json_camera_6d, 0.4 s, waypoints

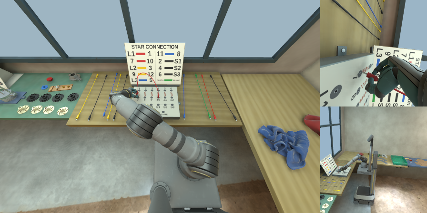R -157 -87 761, 64 16 75, -38 -78 50, 2, tips 15 27 90, 15 47 92, 5 38 53. Base. Head 0 57. Camera 664, 0 -54 -84
{"arm": {"position": [-0.157, -0.087, 0.761], "rotation": [-0.666, 0.607, 0.435, -0.383, -0.778, 0.498], "gripper": 0.002, "thumb": [0.015, 0.027, 0.090], "index": [0.015, 0.047, 0.092], "middle": [0.005, 0.038, 0.053]}, "base": [0.000, 0.000, 0.000], "head": [-0.002, 0.999]}

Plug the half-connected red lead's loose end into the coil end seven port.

{"arm": {"position": [-0.151, -0.089, 0.764], "rotation": [-0.666, 0.607, 0.434, -0.384, -0.777, 0.499], "gripper": 0.000, "thumb": [0.016, 0.034, 0.087], "index": [0.017, 0.040, 0.088], "middle": [0.005, 0.037, 0.054]}, "base": [0.000, -0.001, -0.001], "head": [-0.003, 0.999]}
